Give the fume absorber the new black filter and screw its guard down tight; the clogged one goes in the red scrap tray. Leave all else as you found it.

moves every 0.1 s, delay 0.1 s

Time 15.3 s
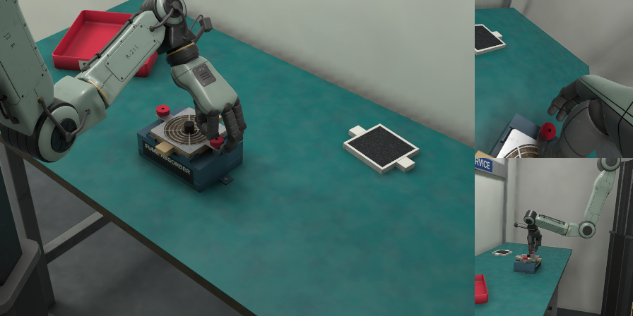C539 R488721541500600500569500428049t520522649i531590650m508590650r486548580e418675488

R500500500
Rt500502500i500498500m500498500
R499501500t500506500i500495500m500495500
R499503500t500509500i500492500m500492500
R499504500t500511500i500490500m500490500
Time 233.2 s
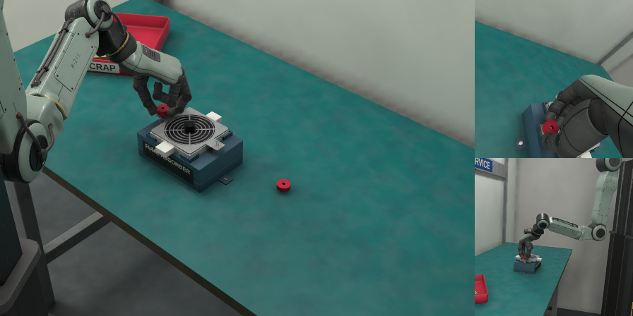C539 R459722567500600501599500512018t519537648i531575650m508574650r487552567e409677478

R500500501499542501500t503520494i498491497m500492497
R500499501499530501500i498490497
Rt504521493m500491496
R500499500499502501500
hold
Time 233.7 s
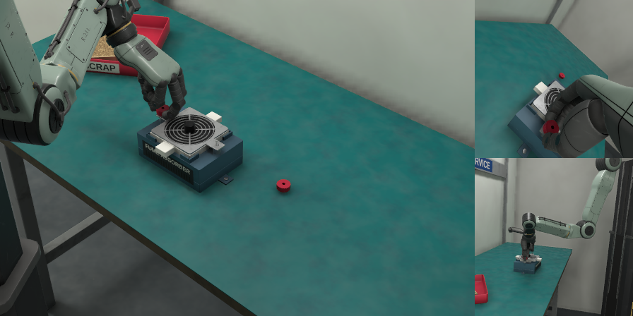C539 R459722567501600501586500449018t519538648i531574650m508574649r487552567e412674495

Rt503518494i498491497m500492497
R500500501t501508498i499496499m500496499
Rt499500500i500499500m500501500
R500500500500499500500t500499500i500501500
R500500500500498500500
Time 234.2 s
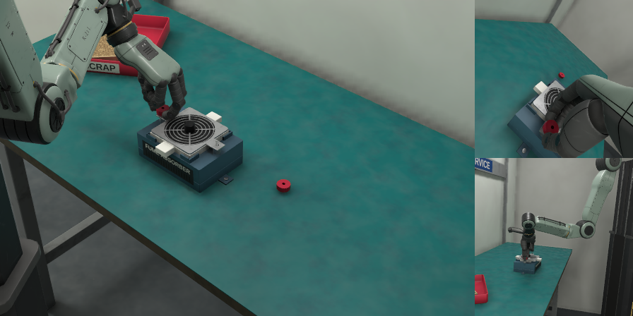C539 R459722567500600500586500449019t519537648i531575650m508575650r487552567e412674496

R500500500499494500500t500499500i500501500m500501500
R500500500499488500500t500499500i500502500m500502500
R500500500500477500500t500496500i500505500m500505500
R500500499501465500500i500504500m500505500
R500500499501460500500i500502500
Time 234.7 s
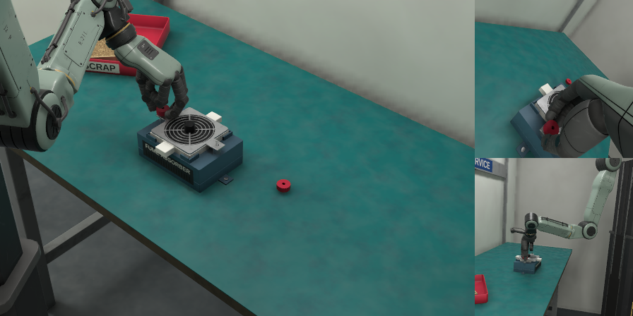C539 R459722567500600499595500467025t519534648i531578650m508578650r487552567e411675490

R500500498500460500500r500498505
R500500499500462500500r500498506
R500500500501465500500i500501500r500499508
R500500500501467500500r500499507
R500500499501469500500r500499506
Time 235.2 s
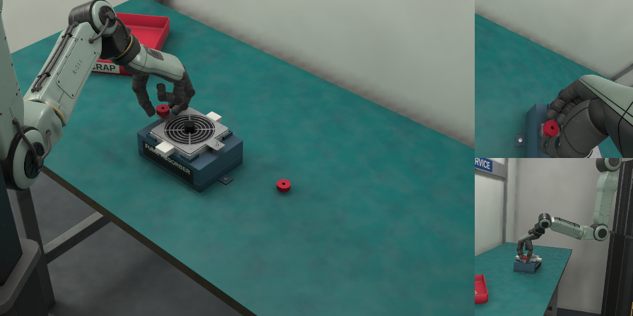C539 R459722567500600499592500538030t519531648i531581650m508582650r487550573e407678471

R500500499501471500500
R500500499501472500500r500499502
R500500500500473500500
R500501500500473500500
R501500500500473501500
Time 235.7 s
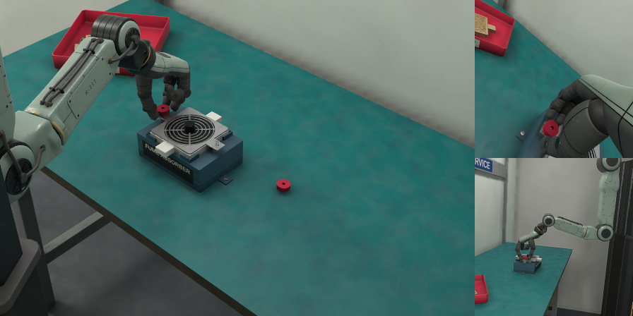C539 R459722567501600499558500582031t519531648i531582650m508582650r487548579e405678465

R501500499500473501500
R501500499500471500500
R501500500500470500500
R501500500500469500500
R501500500500467500500
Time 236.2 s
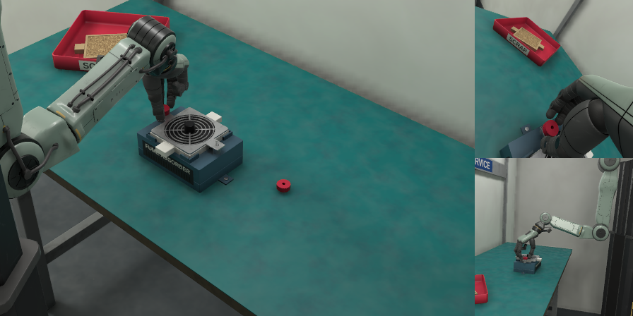C539 R459722567500600500508500600031t519531648i531582650m508582650r487548579e408678470

R500501500499463501500
R500500500499460501500
R501500501499458500500
R501500501499458500500
R501500500499458501500
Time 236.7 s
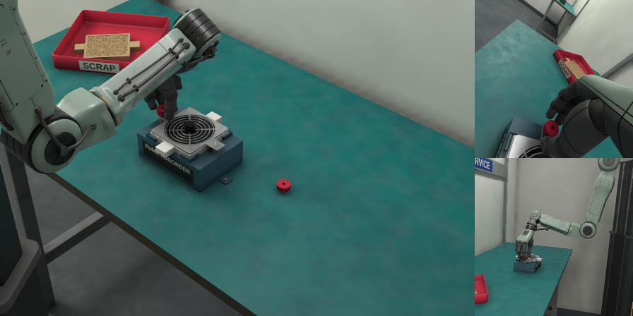C539 R459722567501600500440500580031t519531648i531582650m508582650r487548579e422676484

R500500500499458501500
R500499501499469500500
R500499500499486500500
hold
hold
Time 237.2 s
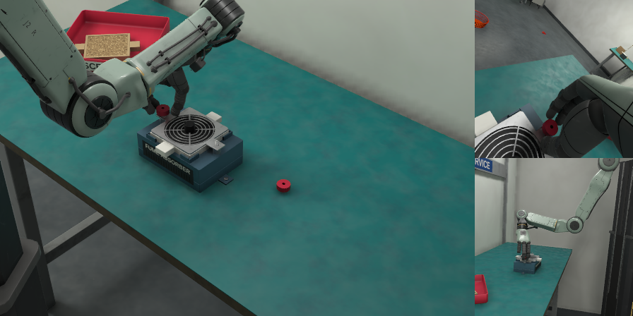C539 R459722567500600501406500533031t519531648i531582650m508582650r487548579e433670498

hold
R500501501499501500500t500503500i500496500m500496500
R500501501499503500500t500504500i500495500m500495500
R500500500500507500500t500504500i500495500
R499500499500514500500t500504500i500495500m500495500
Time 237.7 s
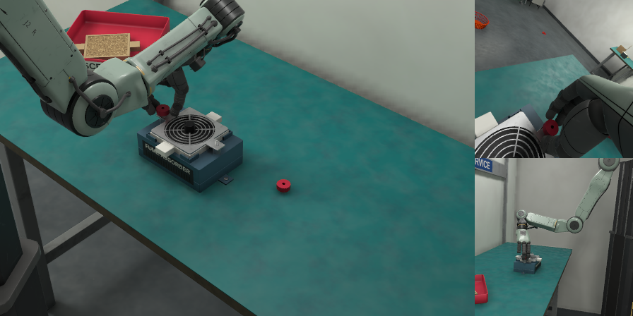C539 R459722567500600499406500534026t519533648i531579650m508579650r487548579e433670498

R499500499500526500500i500499500
R499500499500536500500t501500500i500499500m501500500
R500500499501541499500t502513496i499493498m500495497r500500499
R499500499501542499500t504525491i498487495m499488494r500500496
R499500499500541500500t504530488i497485494m499485493
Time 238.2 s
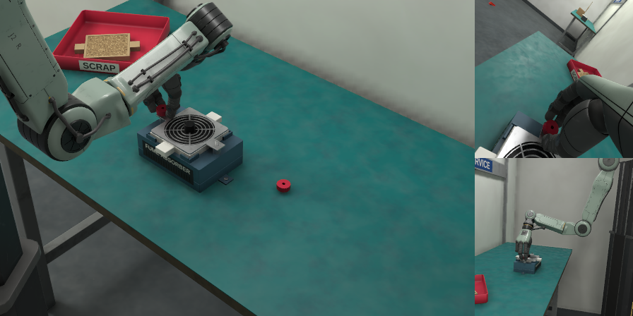C539 R459722567500600499436501577021t519536648i531576650m508576650r487548579e423675486

R499499500500540500500t504528490r500500496
R499499500501537499500t504530489i497484495m500485494r500500497
R499499500501534499500t504531488r500500497
R499499500501532499500t504529489m499486494r500500497
R499499501500530499500t504527490i498486495m499487494r500501497
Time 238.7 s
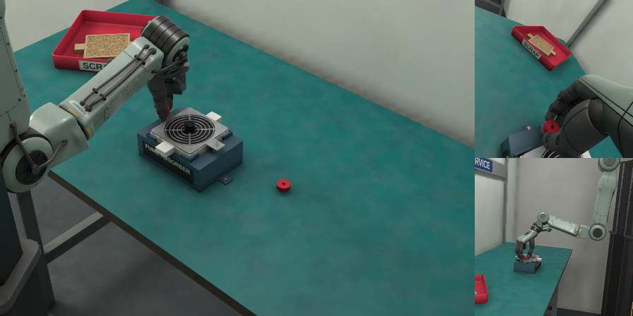C539 R459722567499600499497501600017t519538648i530575650m508575649r487548574e409678471

R499499501500528499500t504524492i498487496m499488495r500501497
R500499501500527499500t503521493i499488496m500490496r500501497
R500499501500527499500t503520493i499489496
R499499501500527499500t502519494i499490497m500491497r500501498
R499499501500528499500t502518494i498491497r499502499
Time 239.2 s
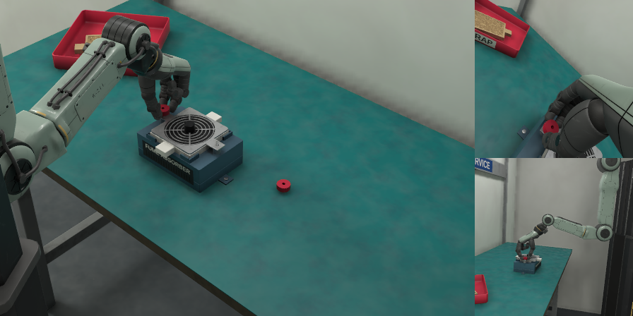C539 R459722567500600499554501584017t519538648i531574650m508575649r487550569e405678465

R500499501500528500500
R500500501500529500500r500501499
R500500501500530499500t503518495
R500499501499532500500
R500500501499534500500t503519494m500491496
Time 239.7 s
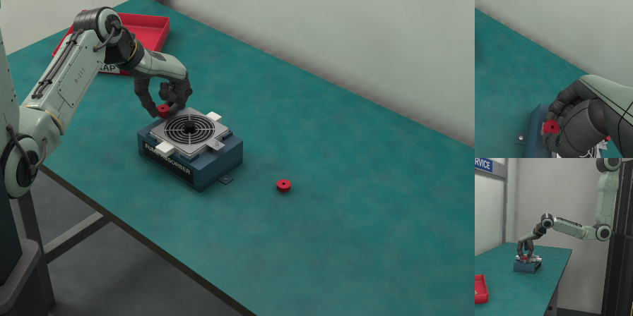C539 R459722567500600500590500544018t519537648i531574650m508575650r486551567e407678469

R500500501499537500500
R500500501499540500500
R500500501499542500500
R500500501499542500500
R500499501499530500500
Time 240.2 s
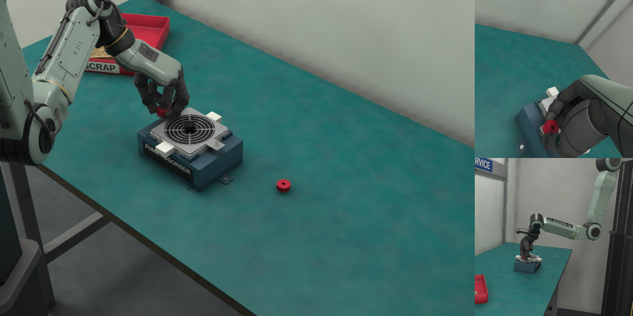C539 R459722567501600501596500473018t519537648i531574650m508574649r487551567e410676487

R500499501499513501500
hold
Rt504520494i498490497m499490496
Rt504518494i498491497m499491496
Rt501508498i499496499m500496498
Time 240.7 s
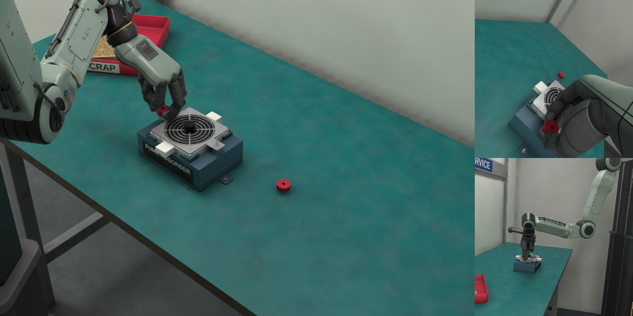C539 R459722567500600500586500448018t519538648i531574650m508575650r487551567e412674496

Rt499500500i501500500m501500500
R500500500500499500500t499499500i500501500m501501500
R500500500500498500500m500501500
R500500500500494500500t500499500i500501500m500501500
R500500500500488500500t500498500i500502500m500502500
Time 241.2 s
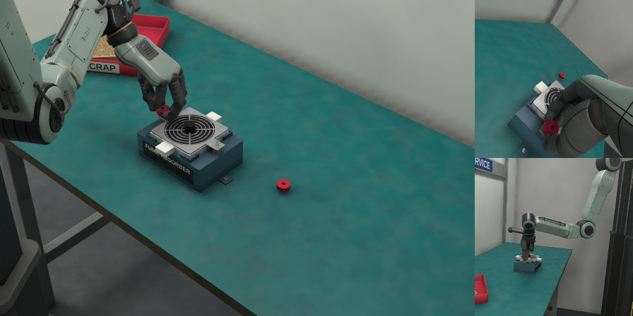C539 R459722567500600500586500449021t519536648i531576650m509576650r487551567e412674495

R500500500500477500500t500496500i500504500m500505500
R500500499500465500500
R500500498500460500500
R499500498500460500500i500501500r500498505
R500500499501462500500t501499500i500501500r500498506
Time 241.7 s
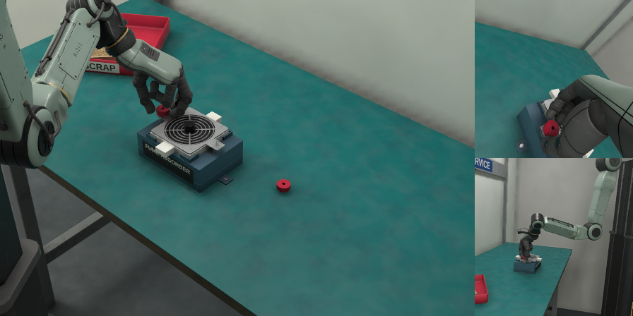C539 R459722567500600499599500490030t518532648i531580650m508581650r487551567e409677481

R500500500501465500500r500500508
R500500500501467500500r500499507
R500500499501469500500r500499506
R500500499501471500500
R500500499501472500500r500499502
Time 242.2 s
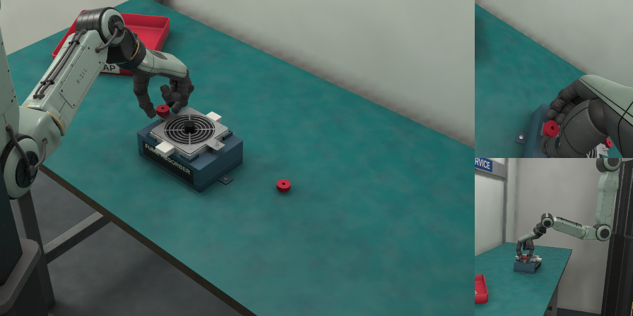C539 R459722567500600499584501555031t519531648i531581650m508582650r487549577e406678467

R501500500500473500500
R501501500500473500500r500500501
R501500500500473500500
R500500499500472500500
R500500499500472501500
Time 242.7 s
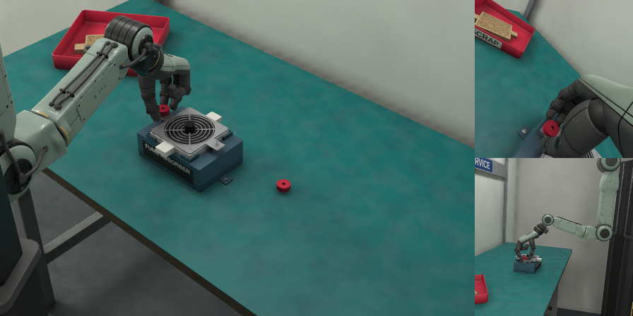C539 R459722567501600499540500592031t519531648i531581650m508582650r487548580e405678466

R501500500500471501500
R501500500500468500500
R501500500500466500500
R501501500499464501500
R501500500499460501500
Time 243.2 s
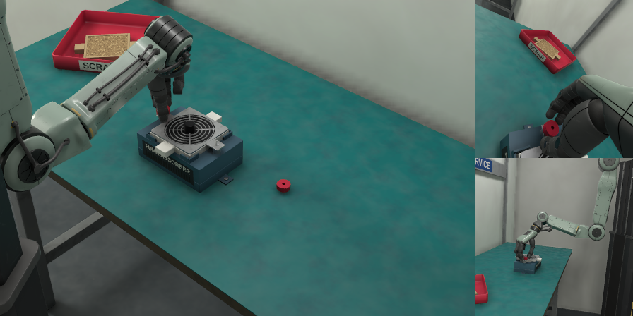C539 R459722567501600500489500599031t519531648i531581650m508582650r487548580e412678474

R501500501499458500500
R501500501499458500500
R500500500499458501500
R500500500499458501500
R500499501499469500500
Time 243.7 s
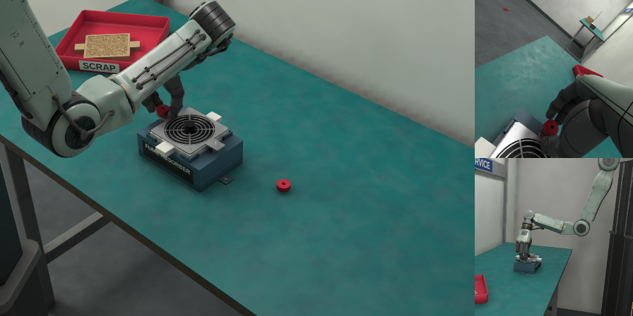C539 R459722567501600500418500558031t519531648i531581650m508582650r487548580e428673491

R500499501499486500500
hold
R499500499499500500500
hold
hold
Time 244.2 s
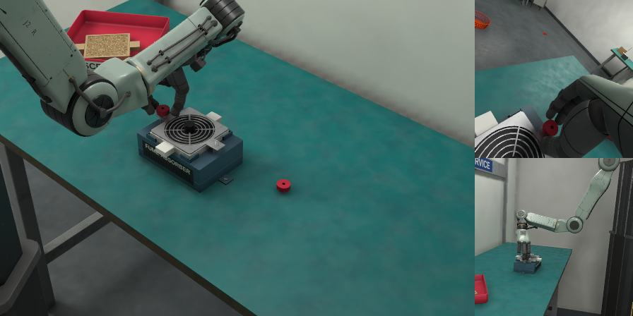C539 R459722567500600500405500532031t519531648i531581650m508582650r487548580e433670498

hold
R500501500
hold
hold
Ri500499500
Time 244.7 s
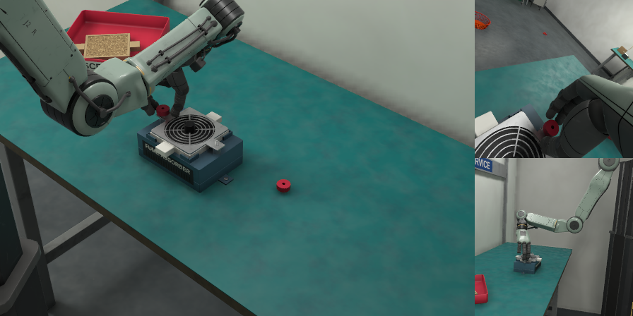C539 R459722567500600500405500532031t519531648i531581650m508582650r487548580e433670498

Rt500503500i500496500m500496500
R500500500500501500500t500506500i500492500m500493500
R500500500500507500500t500509500m500490500
R500500500500515500500t500509500i500494500m500495500
R500499500500526500500t500499500i499498500m500499500
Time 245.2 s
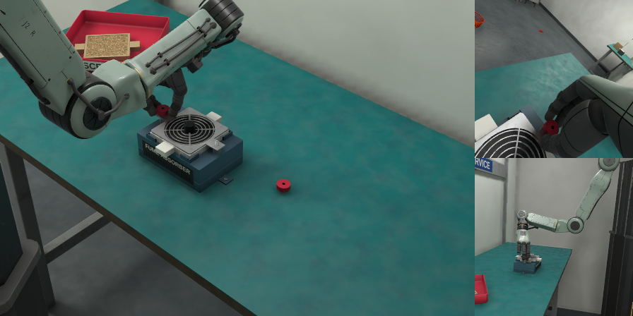C539 R459723567500600499407500537021t519535648i531576650m508576650r487548580e432670497

R500500499500537500500t502512496i498492497m499494496r500500498
R499500499501542499500t504526490i497486494m499487493r500500496
R499500499501542499500t505536485i497481492m499482491
R500499500501541500500r500500496
R500499500501539500500t506535485i497481493r500500497
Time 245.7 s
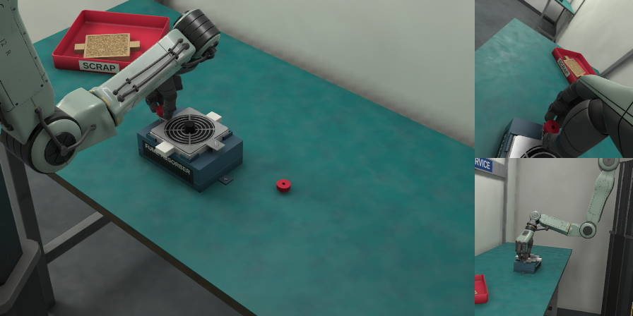C539 R459723567500600499456501590017t518538648i531574649m508574649r487548576e420676482

R499499500500536499500m499482492r500500497
R499499500500533499500r500500497
R499499500501531499500
R499499500500529499500m498482492r500501497
R499499500500528499500
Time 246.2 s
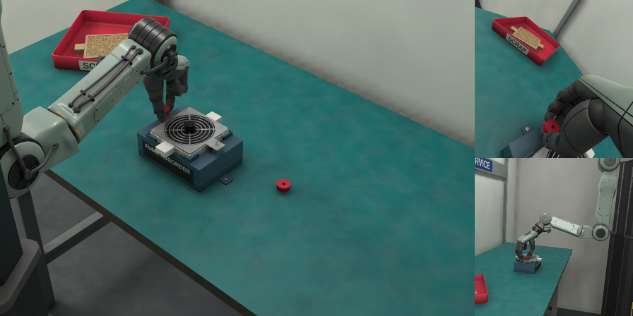C539 R459723567499600500520500598017t518538648i532573650m509575649r487549572e407678469

R499499501500527499500r500501497
R500499501500527499500
R500499501500527499500r500501498
R500499501500527500500
R500499501500528500500
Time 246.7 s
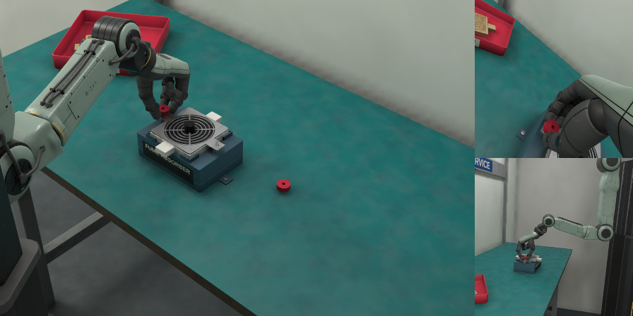C539 R459723567500600500562500578016t519538648i532573650m508574649r487550568e405678465

R500499501500529500500t507535485r500501499
R500499501500529500500
R500499501499532500500
R500499501499534500500
R500499501499537500500
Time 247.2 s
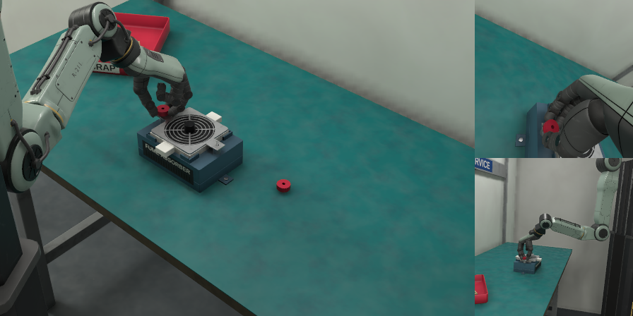C539 R459723567500600500596500527016t519538648i532574650m508574649r487551567e407678471

R500499501499540500500
R500499501499542500500
R500499501499542501500
R500499501499532501500
R500499501499515500500
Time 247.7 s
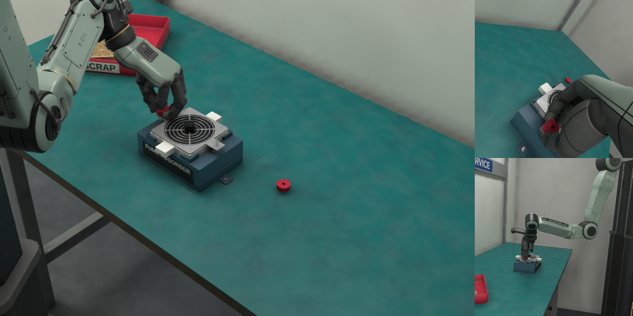C539 R458723567501600500589500455016t519538648i532574650m508574649r487551567e411675491

hold
hold
R500499500500499501500t504525491i497486495m499488495
Rt501507498i499496499m500496499
Rt500499500i500501500m500501500
